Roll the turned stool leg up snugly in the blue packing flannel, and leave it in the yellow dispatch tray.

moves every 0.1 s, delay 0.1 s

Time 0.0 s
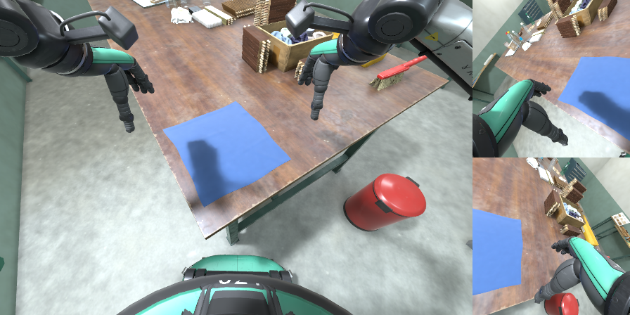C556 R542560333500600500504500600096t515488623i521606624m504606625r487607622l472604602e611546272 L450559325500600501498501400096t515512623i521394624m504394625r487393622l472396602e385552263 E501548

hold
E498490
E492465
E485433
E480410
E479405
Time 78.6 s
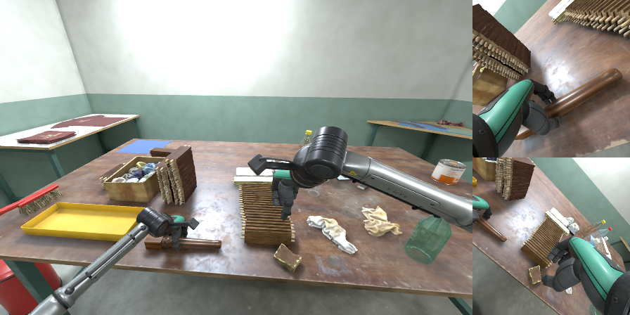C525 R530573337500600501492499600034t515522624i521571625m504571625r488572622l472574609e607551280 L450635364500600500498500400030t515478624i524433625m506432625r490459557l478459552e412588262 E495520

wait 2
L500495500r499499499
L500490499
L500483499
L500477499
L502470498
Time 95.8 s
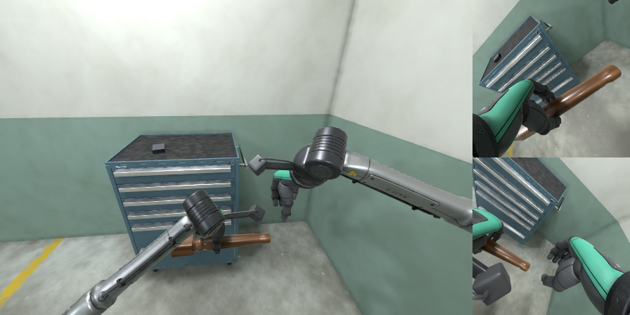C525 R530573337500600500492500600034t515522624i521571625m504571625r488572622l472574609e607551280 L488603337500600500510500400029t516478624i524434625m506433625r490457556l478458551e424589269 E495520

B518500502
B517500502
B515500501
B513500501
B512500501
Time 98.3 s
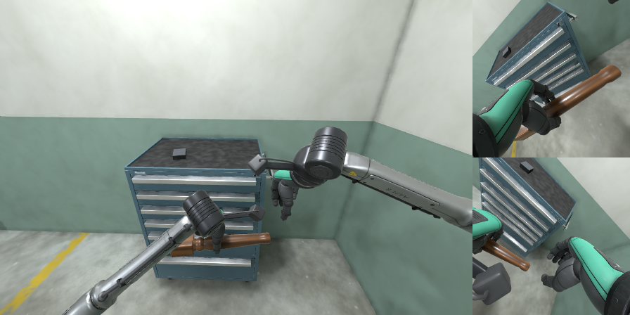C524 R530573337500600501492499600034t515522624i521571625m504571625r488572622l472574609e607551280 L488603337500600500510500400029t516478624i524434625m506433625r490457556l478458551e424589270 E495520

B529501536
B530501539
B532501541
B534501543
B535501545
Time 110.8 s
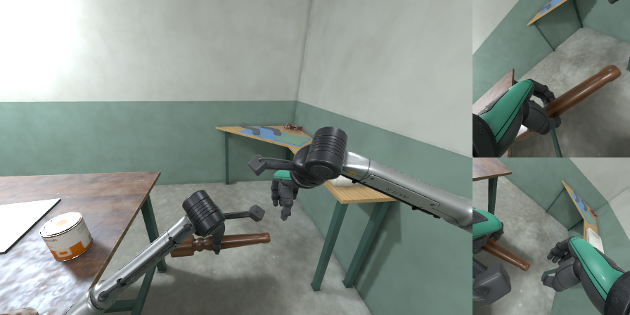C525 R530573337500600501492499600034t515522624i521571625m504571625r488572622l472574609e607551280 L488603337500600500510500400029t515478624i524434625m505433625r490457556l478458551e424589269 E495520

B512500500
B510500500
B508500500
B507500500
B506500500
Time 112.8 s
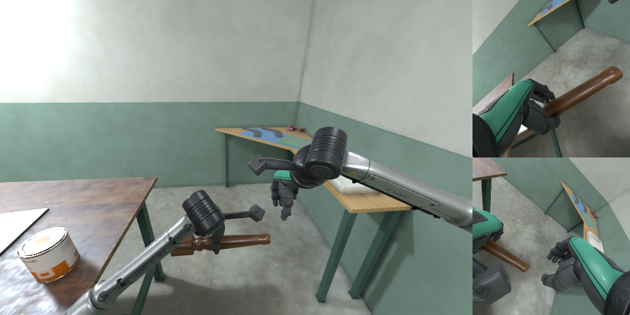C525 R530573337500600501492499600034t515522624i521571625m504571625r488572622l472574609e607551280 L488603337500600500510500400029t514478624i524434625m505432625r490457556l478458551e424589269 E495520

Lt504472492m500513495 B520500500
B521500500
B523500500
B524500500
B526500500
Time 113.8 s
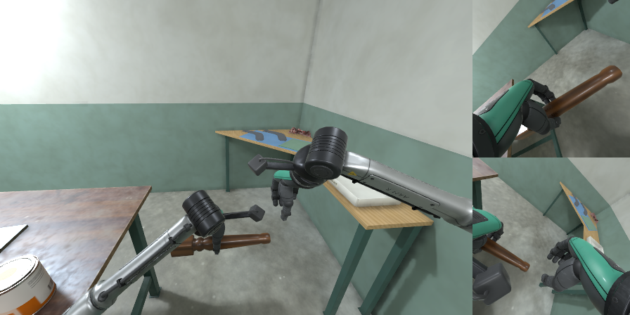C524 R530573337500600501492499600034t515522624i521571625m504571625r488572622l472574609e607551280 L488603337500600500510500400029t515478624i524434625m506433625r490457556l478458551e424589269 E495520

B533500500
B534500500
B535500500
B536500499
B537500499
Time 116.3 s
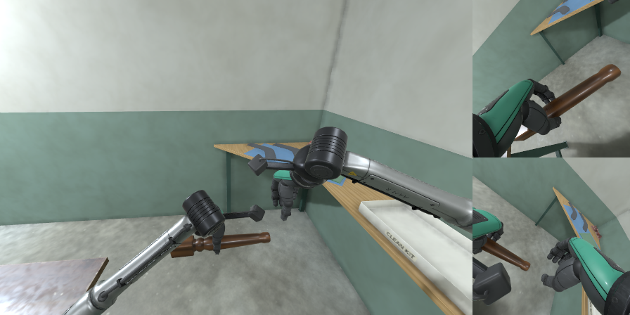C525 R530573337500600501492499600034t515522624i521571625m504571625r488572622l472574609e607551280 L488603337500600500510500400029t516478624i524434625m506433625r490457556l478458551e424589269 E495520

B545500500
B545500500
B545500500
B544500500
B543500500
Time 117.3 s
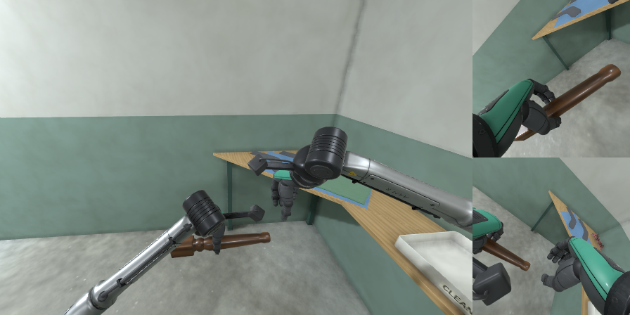C525 R530573337500600501492499600034t515522624i521571625m504571625r488572622l472574609e607551280 L488603337500600500510500400029t516478624i524434625m506433625r490457556l478458551e424589269 E495520

B540500499
B539500500
B538500500
B538500500
B537500500
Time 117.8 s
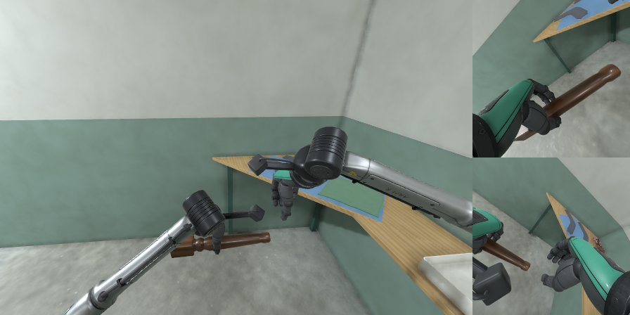C525 R530573337500600501492499600034t515522624i521571625m504571625r488572622l472574609e607551280 L488603337500600500510500400029t516478624i524434625m506433625r490457556l478458551e424589269 E495520

B535500500
B534500500
B534500500
B532500500
B531500500
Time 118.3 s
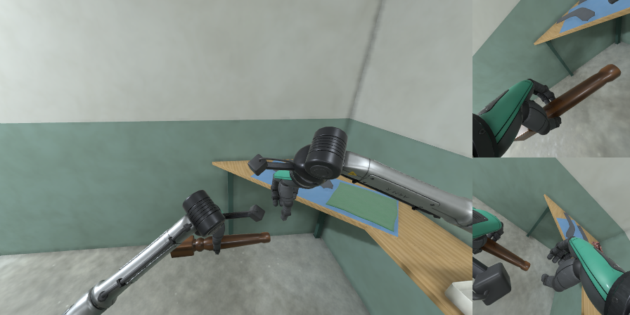C524 R530573337500600501492499600034t515522624i521571625m504571625r488572622l472574609e607551280 L488603337500600500510500400029t516478624i524434625m506433625r490457556l478458551e424589269 E495520

B530500500
B529500500
B527500500
B526500500
B525500500
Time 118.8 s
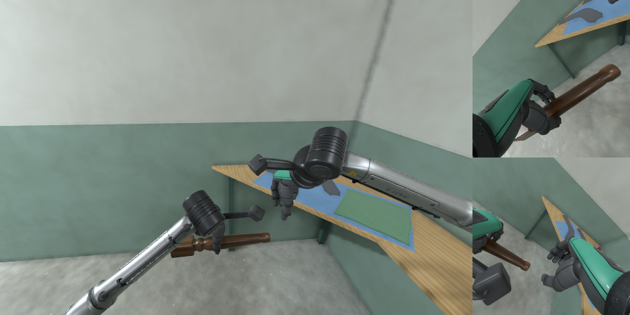C525 R530573337500600501492500600034t515522624i521571625m504571625r488572622l472574609e607551280 L488603337500600500510500400029t516478624i524434625m506433625r490457556l478458551e424589269 E495520

B523500500
B522500500
B521500500
B519500500
B517500500
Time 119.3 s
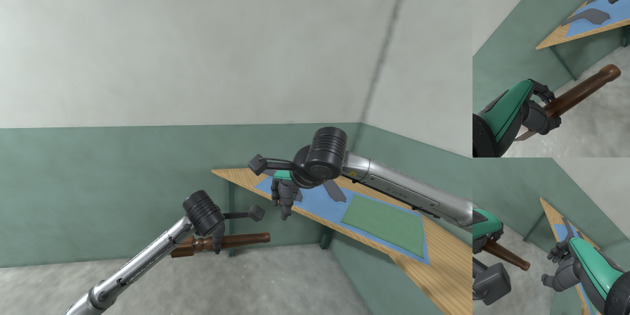C525 R530573337500600501492499600034t515522624i521571625m504571625r488572622l472574609e607551280 L488603337500600500510500400029t516478624i524434625m506433625r490457556l478458551e424589269 E495520

B516500499
B515500499
B513500500
Lt502472492 B511500500
B510500500
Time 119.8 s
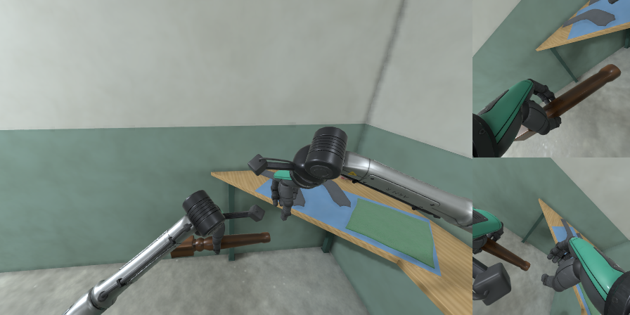C525 R530573337500600501492499600034t515522624i521571625m504571625r488572622l472574609e607551280 L488603337500600500510500400029t516478624i524434625m506433625r490457556l478458551e424589269 E495520

B508500500
B506500500
B505500500
B504500500
hold
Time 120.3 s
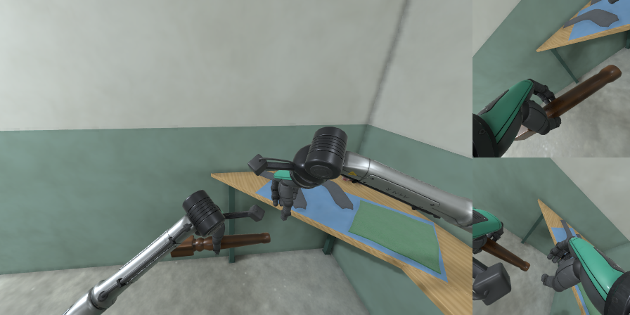C525 R530573337500600501492499600034t515522624i521571625m504571625r488572622l472574609e607551280 L488603337500600500510500400029t515478624i524434625m506433625r490457556l478458551e424589269 E495520

B501500501
B502500503
B504500505
B507500508
B509500511
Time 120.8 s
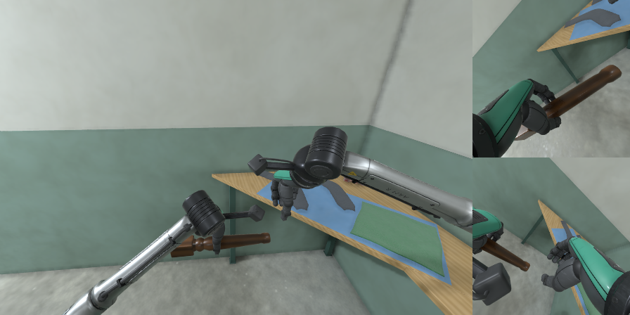C524 R530573337500600501492499600034t515522624i521571625m504571625r488572622l472574609e607551280 L488603337500600500510500400029t515478624i524434625m506433625r490457556l478458551e424589270 E495520

B511500514
B514500517
B516501520
B518501522
B520501524
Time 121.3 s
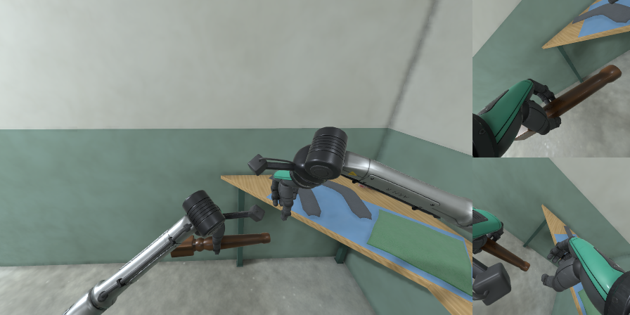C524 R530573337500600501492499600034t515522624i521571625m504571625r488572622l472574609e607551280 L487603337500600500510500400029t515478624i524434625m506433625r490457556l478458551e424589270 E495520

B522501527
B524501530
B526501532
B528501534
B530501537
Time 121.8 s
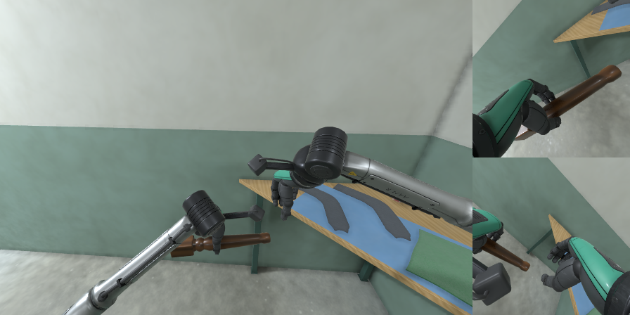C524 R530573337500600501492499600034t515522624i521571625m504571625r488572622l472574609e607551280 L487603337500600500510500400029t515478624i524434625m506433625r490457556l478458551e424589269 E495520

B531501539
B533502541
B535502543
B536502544
B537502546
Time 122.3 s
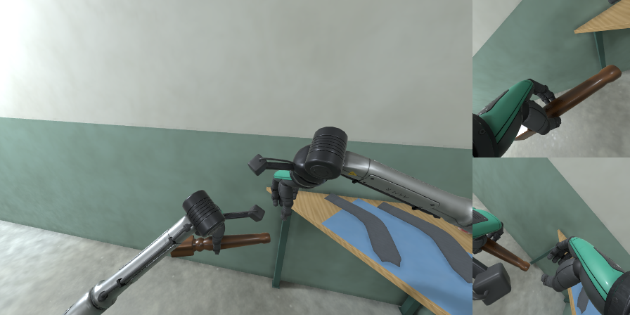C524 R530573337500600501492499600034t515522624i521571625m504571625r488572622l472574609e607551280 L487603337500600500510500400029t515478624i524434625m506433625r490457556l478458551e424589270 E495520

B539502548
B540502549
B540502550
B541502551
B543502552
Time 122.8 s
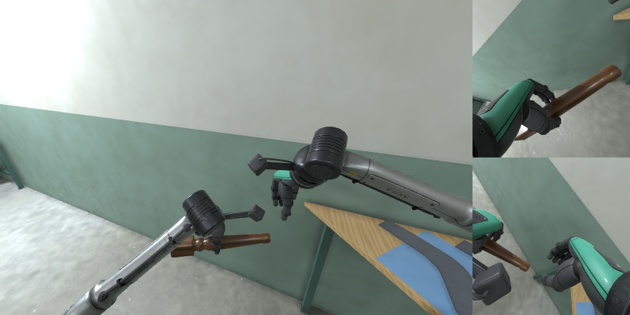C525 R530573337500600501492499600034t515522624i521571625m504571625r488572622l472574609e607551280 L487603337500600500510500400029t515478624i524434625m506433625r490457556l478458551e424589269 E495520

B543503553
B543503554
B544503554
B545503554
B544503555
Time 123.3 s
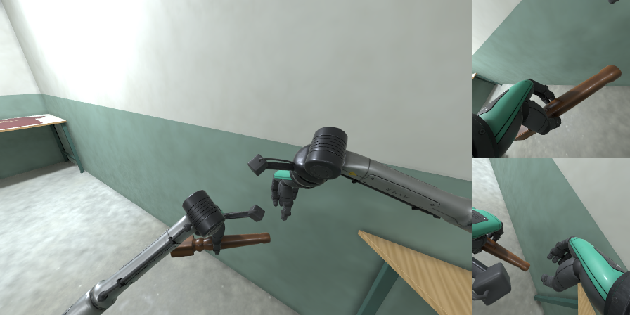C525 R530573337500600501492499600034t515522624i521571625m504571625r488572622l472574609e607551280 L488603337500600500510500400029t515478624i524434625m506433625r490457556l478458551e424589269 E495520

B544502555
B544502555
B544503554
B544503554
B544502554
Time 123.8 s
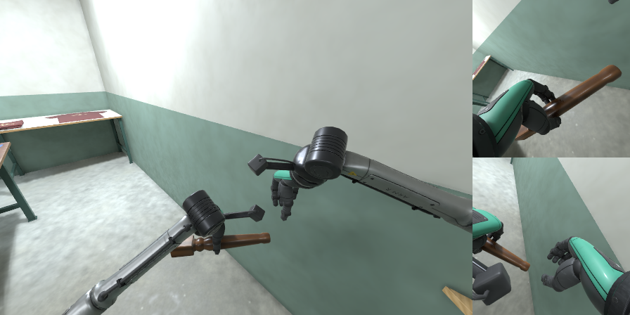C525 R530573337500600501492499600034t515522624i521571625m504571625r488572622l472574609e607551280 L487603337500600500510500400029t515478624i524434625m506433625r490457556l478458551e424589269 E495520

B543502553
B542503552
B541503551
B540502550
B540502548
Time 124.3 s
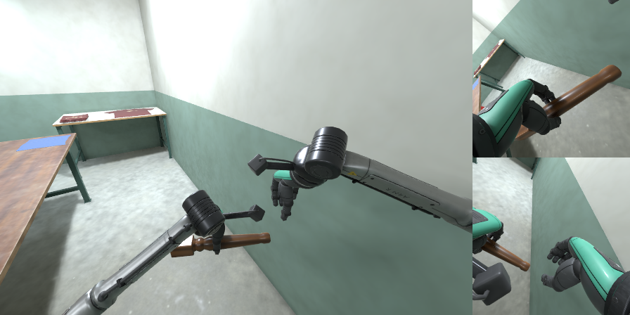C525 R530573337500600500492500600034t515522624i521571625m504571625r488572622l472574609e607551280 L487603337500600500510500400029t515478624i524434625m506433625r490457556l478458551e424589269 E495520

B539502547
B537502546
B535502544
B534502542
B533501540
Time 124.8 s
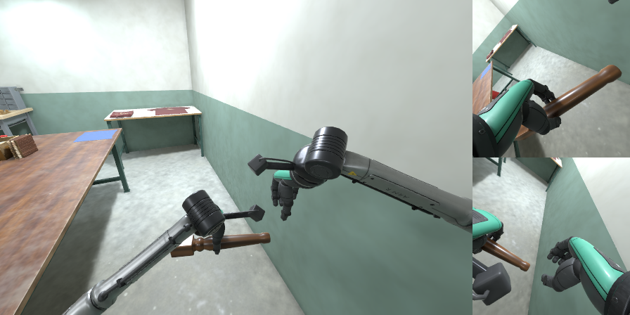C525 R530573337500600500492500600034t515522624i521571625m504571625r488572622l472574609e607551280 L487603337500600500510500400029t515478624i524434625m506433625r490457556l478458551e424589269 E495520

B531501538
B529501536
B527501534
B526501532
B524501529
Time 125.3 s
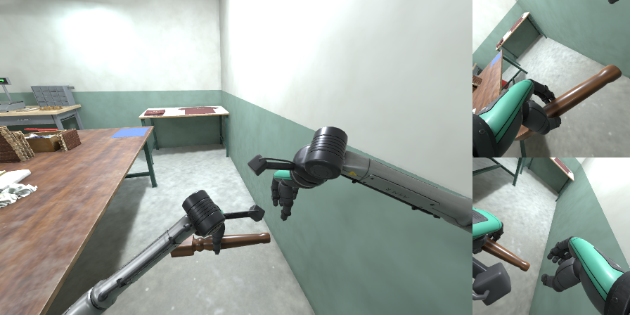C525 R530573337500600500492500600034t515522624i521571625m504571625r488572622l472574609e607551280 L488603337500600500510500400029t515478624i524434625m506433625r490457556l478458551e424589269 E495520

B522501526
B519501524
B517501522
B515500519
B513500516
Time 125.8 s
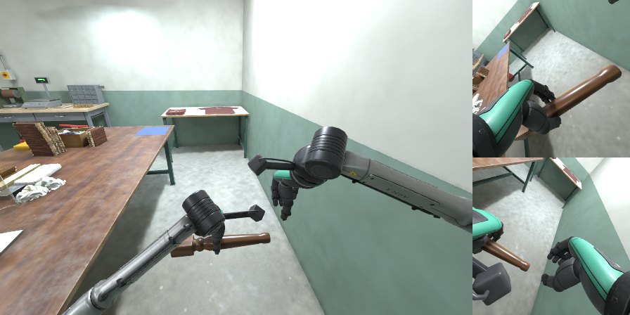C525 R530573337500600500492500600034t515522624i521571625m504571625r488572622l472574609e607551280 L488603337500600500510500400029t515478624i524434625m506433625r490457556l478458551e424589269 E495520

B511500513
B509500510
B506500508
B504500505
hold
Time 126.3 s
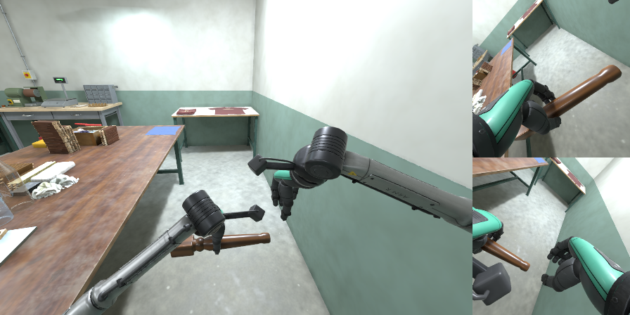C525 R530573337500600500492500600034t515522624i521571625m504571625r488572622l472574609e607551279 L488603337500600500510500400029t515478624i524434625m506433625r490457556l478458551e424589269 E495520

hold
hold
hold
B501500500
B503500500
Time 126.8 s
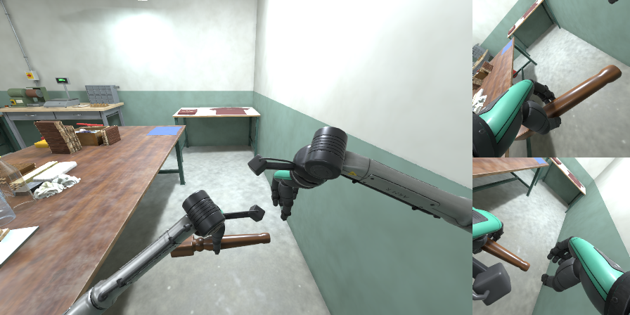C524 R530573337500600501492499600034t515522624i521571625m504571625r488572622l472574609e607551280 L488603337500600500510500400029t515478624i524434625m506433625r490457556l478458551e424589269 E495520

B504500500
B504500500
B506500500
B507500500
B508500500
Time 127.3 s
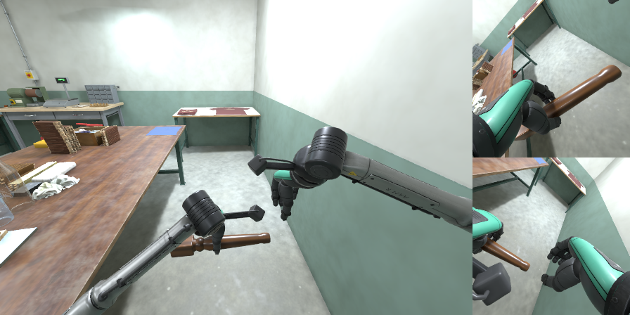C524 R530573337500600501492499600034t515522624i521571625m504571625r488572622l472574609e607551280 L488603337500600500510500400029t515478624i524434625m506433625r490457556l478458551e424589269 E495520

B509500500
B511500500
B512500500
Lt503472491m500513494 B513500500
B514500500
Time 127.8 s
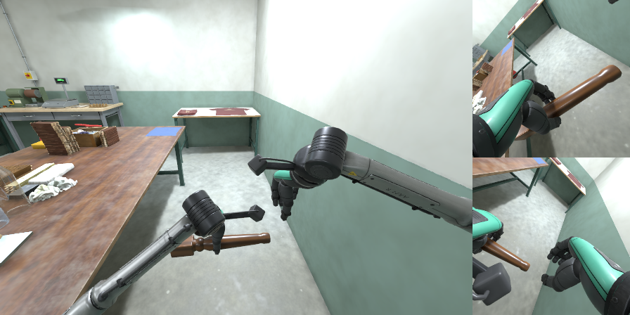C524 R530573337500600501492499600034t515522624i521571625m504571625r488572622l472574609e607551280 L488603337500600500510500400029t515478624i524434625m506433625r490457556l478458551e424589269 E495520

B516499500
B517499500
B517500500
B518500500
B520500500
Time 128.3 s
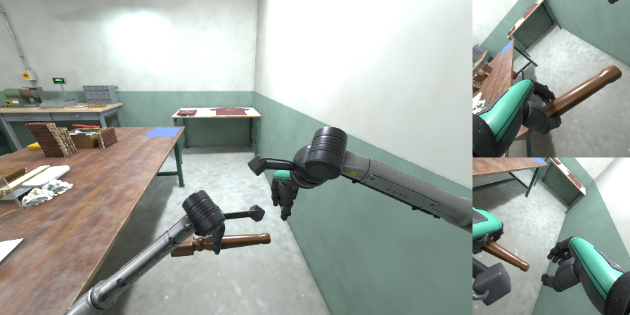C525 R530573337500600501492499600034t515522624i521571625m504571625r488572622l472574609e607551280 L487603337500600500510500400029t515478624i524434625m506433625r490457556l478458551e424589269 E495520

B521500500
B522500500
B523499500
B524500499
B525500499
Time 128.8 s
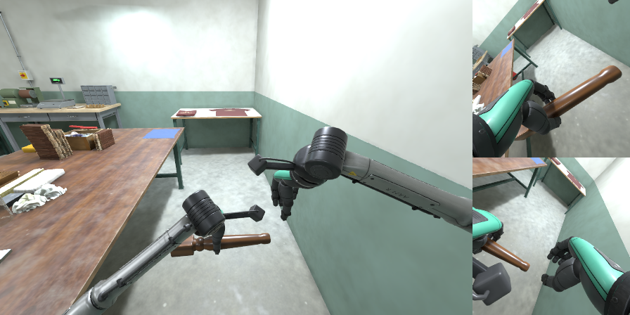C525 R530573337500600501492499600034t515522624i521571625m504571625r488572622l472574609e607551280 L488603337500600500510500400029t515478624i524434625m506433625r490457556l478458551e424589269 E495520

B526500500
B527499500
B528500500
B529500500
B530500500
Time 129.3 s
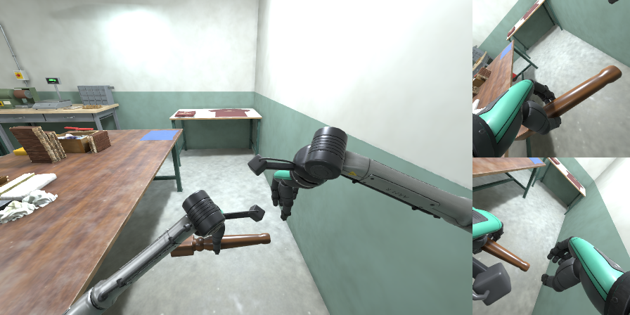C524 R530573337500600501492499600034t515522624i521571625m504571625r488572622l472574609e607551280 L488603337500600500510500400029t515478624i524434625m506433625r490457556l478458551e424589269 E495520

B531499500
B532499500
B533500500
B534500500
B534500500
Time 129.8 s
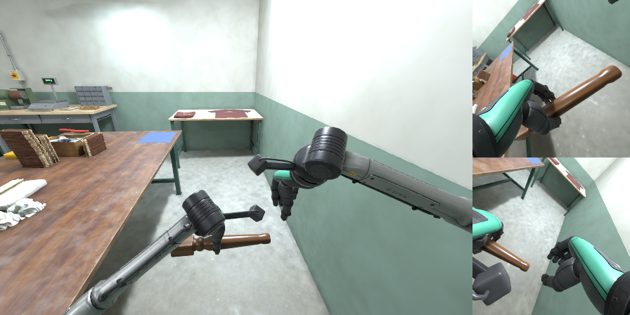C524 R530573337500600501492499600034t515522624i521571625m504571625r488572622l472574609e607551280 L487603337500600500510500400029t515478624i524434625m506433625r490457556l478458551e424589269 E495520

B535499500
B536499500
B536500500
B537500499
B538499499
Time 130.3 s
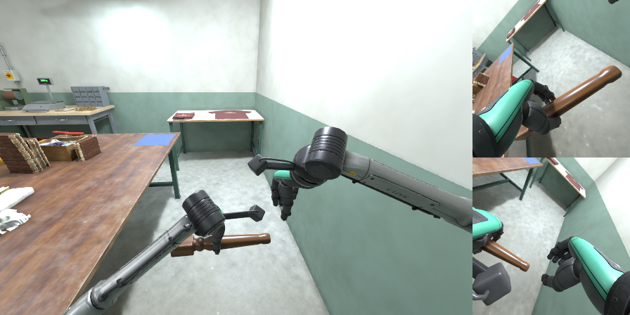C525 R530573337500600501492499600034t515522624i521571625m504571625r488572622l472574609e607551280 L487603337500600500510500400029t515478624i524434625m506433625r490457556l478458551e424589269 E495520

B539500500
B539500500
B540499500
B540499500
B541500500
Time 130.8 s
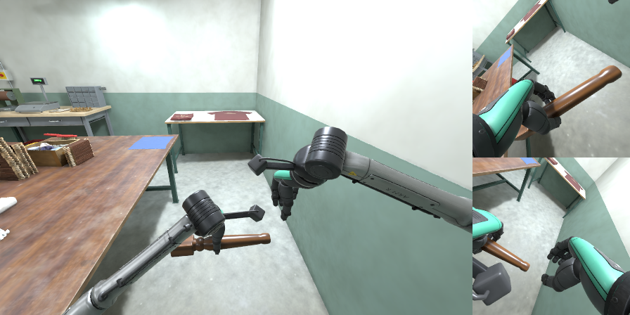C525 R530573337500600501492499600034t515522624i521571625m504571625r488572622l472574609e607551280 L488603337500600500510500400029t515478624i524434625m506433625r490457556l478458551e425589269 E495520

B542500500
B542500500
B542499500
B543499500
B544499500
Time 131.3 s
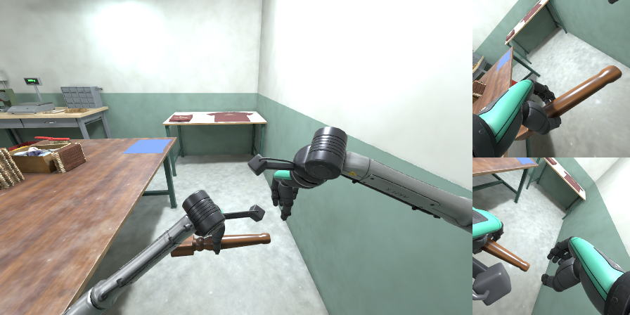C525 R530573337500600501492499600034t515522624i521571625m504571625r488572622l472574609e607551280 L488603337500600500510500400029t515478624i524434625m506433625r490457556l478458551e425589269 E495520

B544500499
B544500500
B544500500
B544499500
B545499500
